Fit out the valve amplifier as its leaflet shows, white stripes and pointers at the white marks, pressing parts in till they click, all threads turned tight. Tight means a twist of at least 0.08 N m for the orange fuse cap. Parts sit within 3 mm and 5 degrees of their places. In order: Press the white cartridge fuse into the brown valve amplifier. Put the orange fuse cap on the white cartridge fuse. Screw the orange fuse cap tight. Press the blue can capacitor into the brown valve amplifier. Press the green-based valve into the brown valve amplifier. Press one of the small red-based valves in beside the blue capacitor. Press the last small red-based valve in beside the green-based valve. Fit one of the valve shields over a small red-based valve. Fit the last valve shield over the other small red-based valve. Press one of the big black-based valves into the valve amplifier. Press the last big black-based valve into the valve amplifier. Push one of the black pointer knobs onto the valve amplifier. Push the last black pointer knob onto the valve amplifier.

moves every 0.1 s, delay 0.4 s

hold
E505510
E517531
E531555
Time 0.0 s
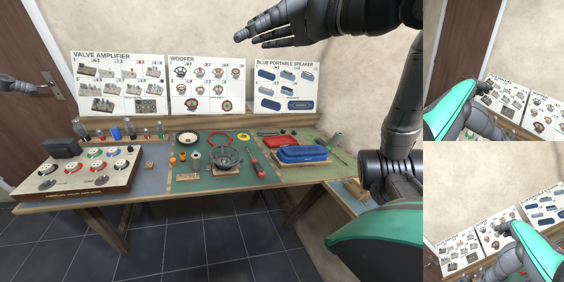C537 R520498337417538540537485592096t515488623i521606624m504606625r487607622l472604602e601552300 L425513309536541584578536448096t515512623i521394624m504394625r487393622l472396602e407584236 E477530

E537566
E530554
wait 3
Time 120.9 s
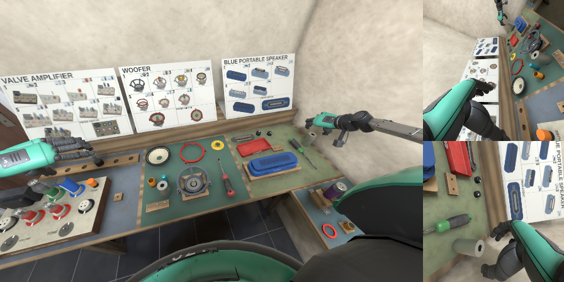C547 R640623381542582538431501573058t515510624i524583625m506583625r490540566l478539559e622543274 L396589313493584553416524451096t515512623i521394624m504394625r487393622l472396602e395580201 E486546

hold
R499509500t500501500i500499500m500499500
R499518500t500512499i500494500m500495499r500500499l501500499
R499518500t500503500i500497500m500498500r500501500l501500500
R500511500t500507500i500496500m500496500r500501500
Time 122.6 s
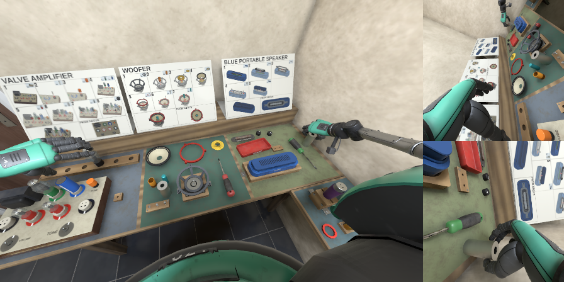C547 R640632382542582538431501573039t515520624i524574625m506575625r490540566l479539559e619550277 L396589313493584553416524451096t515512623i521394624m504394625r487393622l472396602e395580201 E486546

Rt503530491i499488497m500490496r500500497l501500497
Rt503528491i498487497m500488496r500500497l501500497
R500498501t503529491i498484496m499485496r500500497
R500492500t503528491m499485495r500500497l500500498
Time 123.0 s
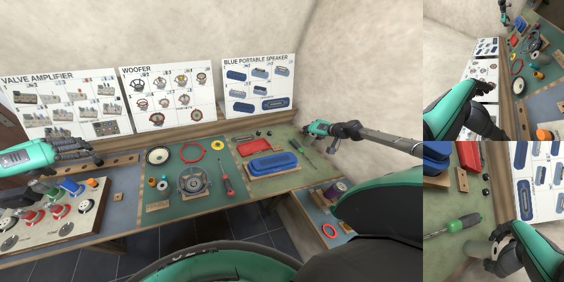C547 R640632382542582538431501573034t515522624i524572625m506571625r490540565l479539559e619550277 L396589313493584553416524451096t515512623i521394624m504394625r487393622l472396602e395580201 E486546

R499483500r500500497l500500498
R495473499500499501500r500500497l500500498
R488465497500498501500
R476463494499497500500m500486495r500501498l500501498
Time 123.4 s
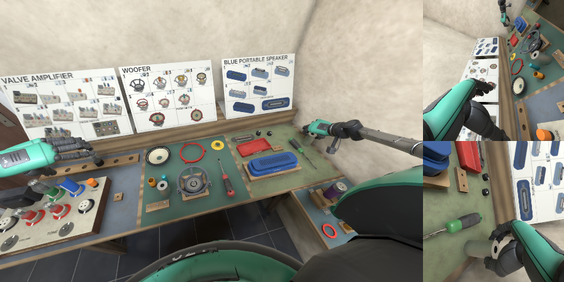C547 R640632382542582538431501573032t515525624i524572625m506571625r490540561l479539556e619550277 L396589313493584553416524451096t515512623i521394624m504394625r487393622l472396602e395580201 E486546

R463466491499497500500
R453473489499497501500
R449481487499497501500t503528491r499501499l500501499
R446487487499497501500
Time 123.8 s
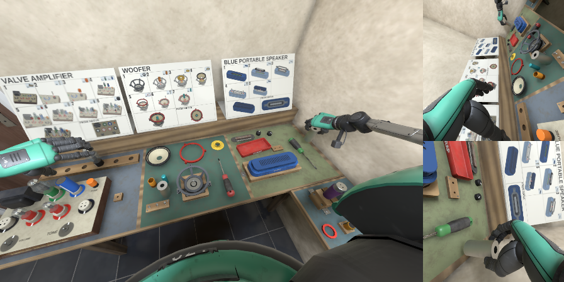C547 R636620381541583539430501572032t515525624i524572625m505571625r490540558l479540554e622543274 L396589313493584553416524451096t515512623i521394624m504394625r487393622l472396602e395580201 E486546

R446490486499497501500
R446492485500497501500m500487496r500502499l500501499
R445493483500497501500
R446493483499497501500
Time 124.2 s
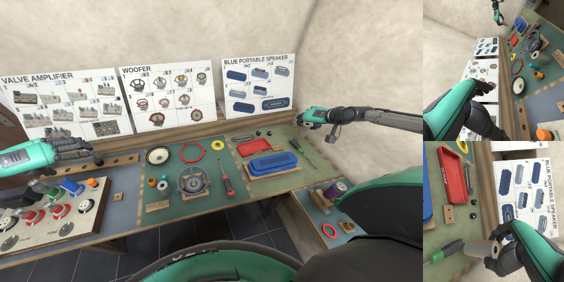C547 R617610377539583540427501568032t515525624i524572625m505571625r490541557l478541552e625534268 L396589313493584553416524451096t515512623i521394624m504394625r487393622l472396602e395580201 E486546

R447492482499497501500
R447492481499497501500t502527491i498485496
R447491481499497501500
R447491481499497501500
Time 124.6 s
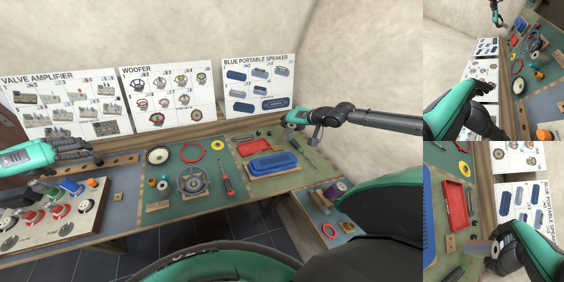C547 R593607371536584541424501565032t515525624i524572625m505571625r490543556l478542551e626531266 L396589313493584553416524451096t515512623i521394624m504394625r487393622l472396602e395580201 E486546

R447492480499497501500
R448491479499497500500
R449491478499496500500
R449491477499496501500e489516520
